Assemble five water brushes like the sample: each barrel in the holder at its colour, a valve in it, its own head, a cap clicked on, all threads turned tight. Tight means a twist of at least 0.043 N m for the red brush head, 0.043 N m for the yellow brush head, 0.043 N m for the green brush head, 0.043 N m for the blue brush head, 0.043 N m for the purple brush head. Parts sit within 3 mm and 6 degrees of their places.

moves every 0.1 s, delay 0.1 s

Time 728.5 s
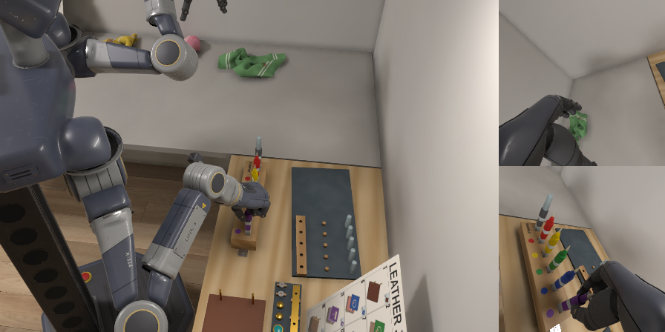C546 R502731431501600500584499554005t516532624i516560625m507545562r490543556l478542551e453706347 L470665555500600500409500459096t515512623i521394624m504394625r487393622l472396602e458658489

Rt498495500i502504500m500500503r500499503
Rt493498500i506502500m500500503l501499502
Rt489502500i510498500r500500502
Rt488506500i511495500m500499502l501500502
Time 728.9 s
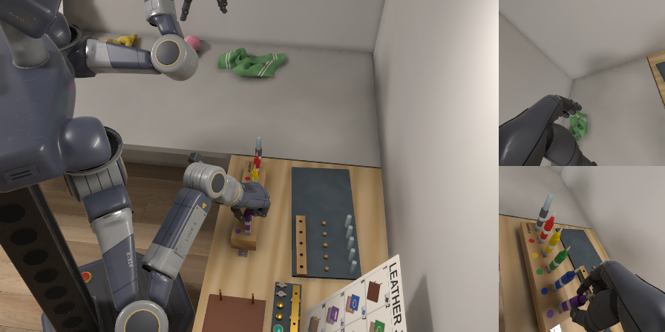C546 R502732431501600500584499554011t514528624i519563625m507545565r490542559l478541553e453706347 L470665555500600500409500459096t515512623i521394624m504394625r487393622l472396602e458658489

Rt493507500i506494500r500500501
Rt501509500i500492499r500500501
Rt508512499i495488497m500500501
Rt510512498i494487496l500500501
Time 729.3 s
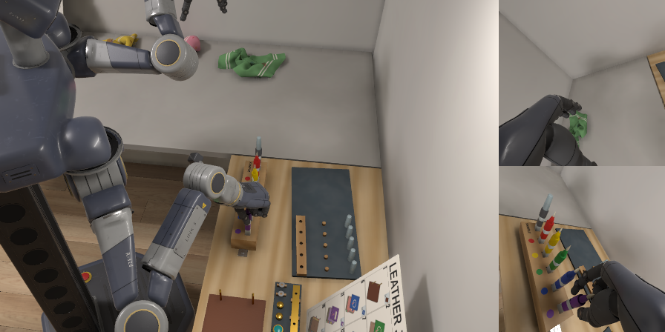C546 R502732431501600500584499554001t503535624i528557625m507544567r490542560l479541555e453706347 L470665555500600500409500459096t515512623i521394624m504394625r487393622l472396602e458658489

Rt510507499i495491497r500500501
Rt510507498m500500501
Rt510507498i494491496
Rt510509497
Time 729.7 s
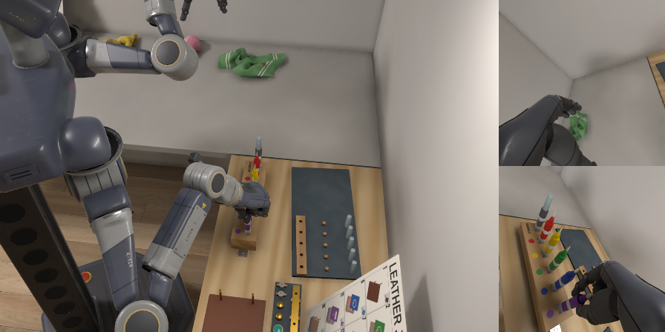C546 R502731431501600500584499554000t507536625i526556626m507544568r490542561l478541556e453706347 L470665555500600500409500459096t515512623i521394624m504394625r487393622l472396602e458658489

Rt510510496i494490495
Rt510512496
Ri496489495
Rt508514496
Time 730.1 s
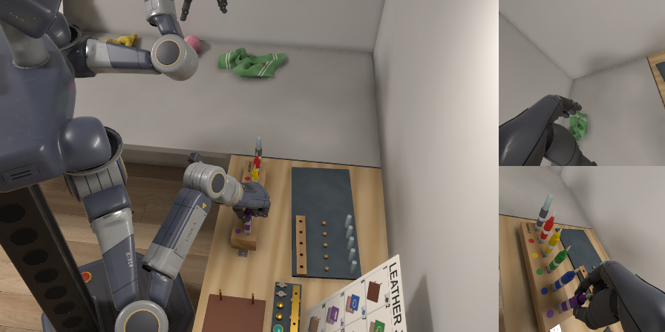C546 R502732431501600500584499554004t512532625i519558626m507544568r490542561l478541556e453706347 L470665555500600500409500459096t515512623i521394624m504394625r487393622l472396602e457658489

Ri500488496
Rt501499499i499502500
Rt500496499i499506500
Rt499495500i500505500
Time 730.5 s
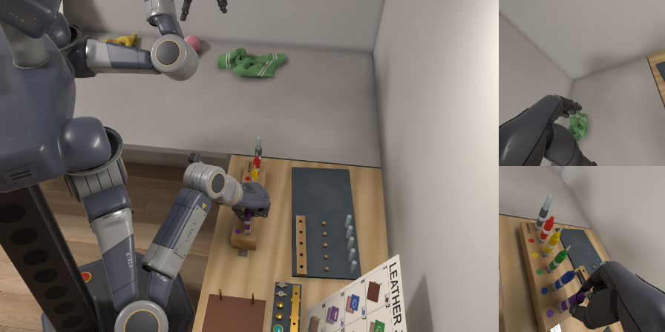C546 R502732431501600500584499554005t518532625i516559625m507544568r490542561l478541556e453706347 L470665555500600500409500459096t515512623i521394624m504394625r487393622l472396602e457658489

Rt495497500i504503500
Rt489501500i509499500
Rt486505500i512496500
Rt490507500i510494500
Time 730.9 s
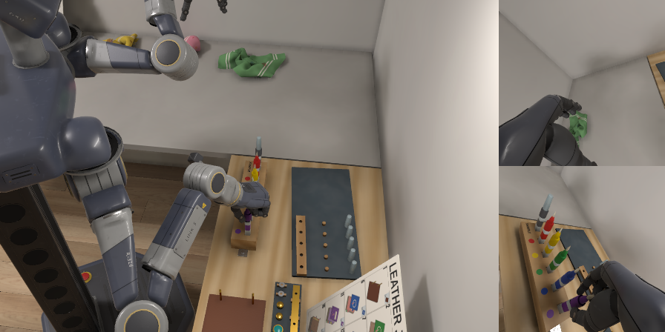C546 R502732431501600500584499554011t513528625i520563625m507544569r490542561l478541556e453706347 L470665555500600500409500459096t515512623i521394624m504394625r487393622l472396602e458658489

Rt497508499i503493499
Rt505511499i497489498
Rt509512498i493487496
Rt511508499i495491497
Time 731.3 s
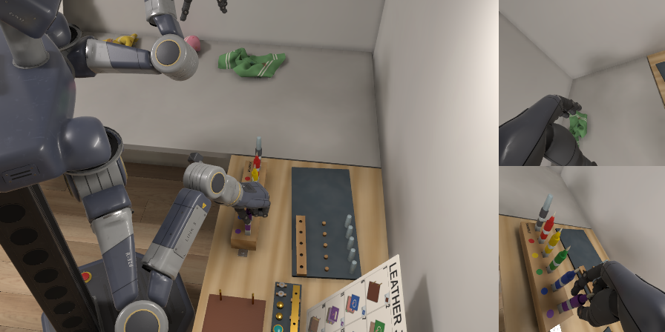C546 R502732431501600500584499554000t505536624i528556625m507544569r490542561l478541556e453706347 L470665555500600500409500459096t515512623i521394624m504394625r487393622l472396602e458658489

Rm500500501
Ri496492496
Rt510509497i495491496
Rt511509497
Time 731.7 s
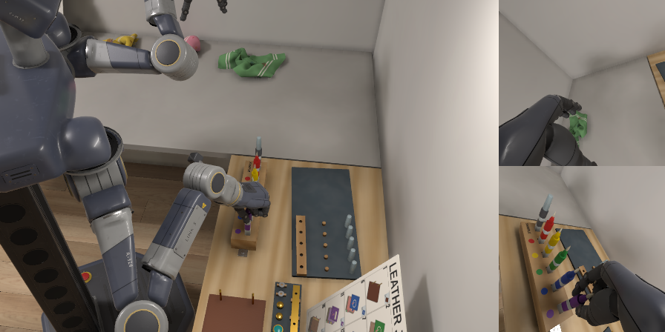C546 R502731431501600500584499554000t507535625i525556625m507544569r490542561l478541556e453706347 L470665555500600500409500459096t515512623i521394624m504394625r487393622l472396602e458658489

Rt511511496i495490496
Rt510512496
Ri496489496
Rt507514496
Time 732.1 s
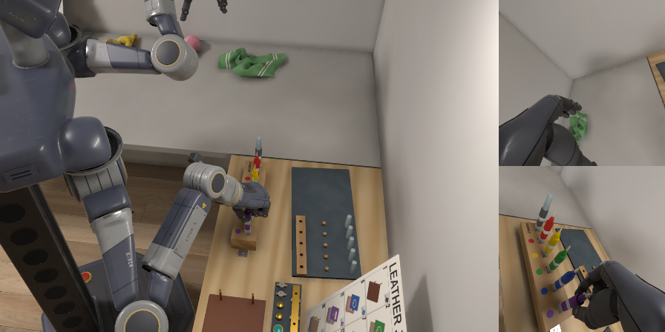C546 R502732431501600500584499554004t514532625i519558626m507544569r490542561l478541556e453706347 L470665555500600500409500459096t515512623i521394624m504394625r487393622l472396602e457658489

Rt503500500i498501500
Rt501497499i499504500
Rt500496499i499505500
Rt497497499i502504499
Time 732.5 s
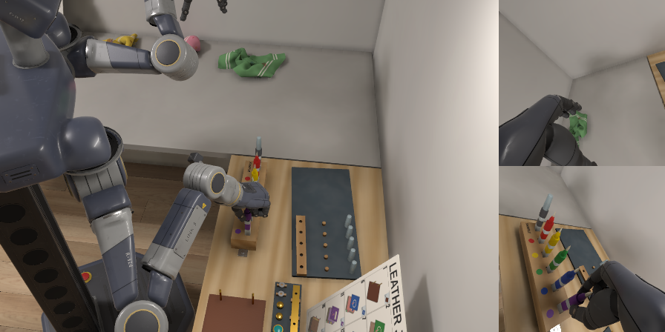C546 R502732431501600500584499554007t518530625i515561626m507544570r490542561l478541556e453706347 L470665555500600500409500459096t515512623i521394624m504394625r487393622l472396602e457658489

Rt492499500i508501500
Rt487503500i512497500
Rt487506500i512494500
Rt494508500i506493500
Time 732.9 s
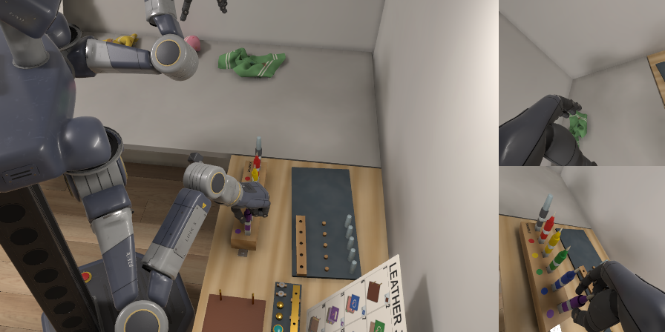C546 R502732431501600500584499554010t510528624i523563625m507544570r490542561l478541556e453706347 L470665555500600500409500459096t515512623i521394624m504394625r487393622l472396602e458658489

Rt502510499i499491498
Rt509512499i494488497
Rt509511498i493488496
Rt510507499i494491497
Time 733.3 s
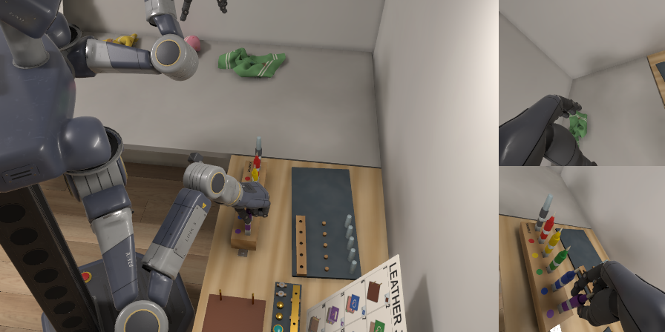C546 R502732431501600500584499554000t505537624i528555625m507544570r490542561l478541556e453706347 L470665555500600500409500459096t515512623i521394624m504394625r487393622l472396602e458658489

Rt510507499
Rt511508498i496491496
Rt511509497i496491496
Rt511510496i496491495
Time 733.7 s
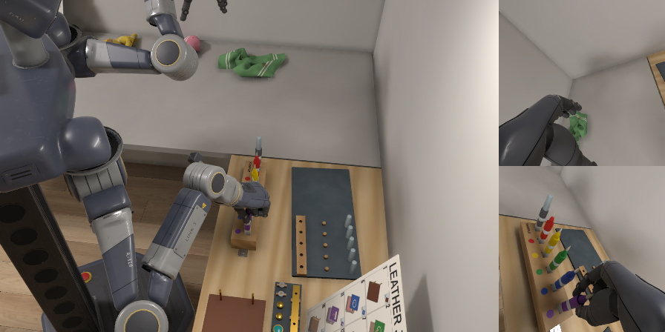C546 R502731431501600500584499554001t508535625i524556626m507544570r490542561l478541556e453706347 L470665555500600500409500459096t515512623i521394624m504394625r487393622l472396602e458658489

Rt510511496i495490495
Rt509513496
Ri498488496
hold
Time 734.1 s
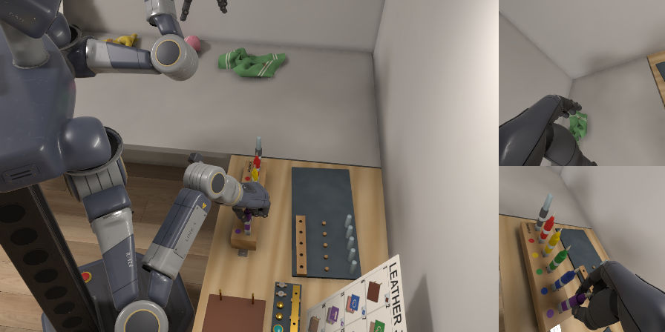C546 R502732431501600500584499554004t515532625i518559625m507544570r490542561l478541556e453706347 L470665555500600500409500459096t515512623i521394624m504394625r487393622l472396602e457658489

Rt502498499i499503500
Rt501495500i499505500
Rt499496500i500505500
Rt494498500i505503500
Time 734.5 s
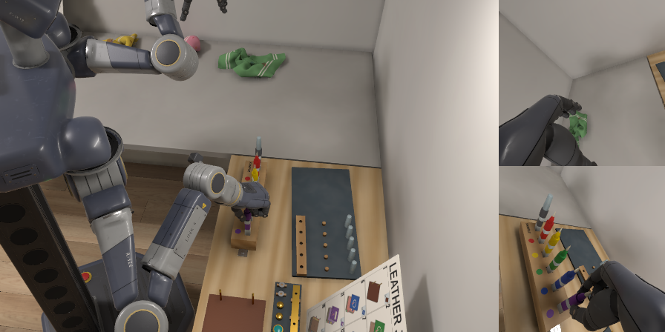C546 R502732431501600500584499554008t517530624i516561625m507544570r490542561l478541556e453706347 L470665555500600500409500459096t515512623i521394624m504394625r487393622l472396602e457658489

Rt488502500i510499500
R499500500t486505500i512495500
Rt491507500i508493500
Rt499509499i502492499
